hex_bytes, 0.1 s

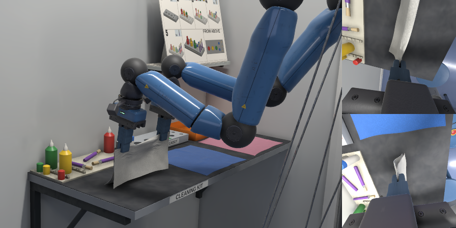R -11 395 1520, -12 99 8, 79 14 -60, 2. L -118 395 1375, -12 99 9, 79 15 -59, 2. Base. Camera 517, 1 21 98, 100 -5 0

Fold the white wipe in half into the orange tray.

86A7ED7A788B80A806FE58757E57AA87D7FE7EEFE5800800800
